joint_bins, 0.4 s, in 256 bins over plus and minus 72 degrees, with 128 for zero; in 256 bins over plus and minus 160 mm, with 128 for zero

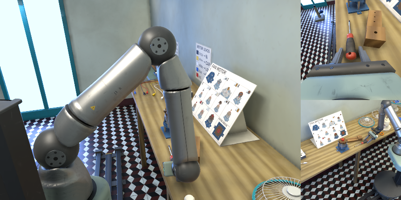R joints 59 45 -14 132 89 65 4, 318 -274 18, 77 28 -58, 34 -94 0, 48. Torso joints 507. Base. Camera -439 -409 610, 89 25 -38, 25 -97 -7

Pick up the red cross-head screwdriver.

128 128 128 128 128 128 128 48 128 128 128 128
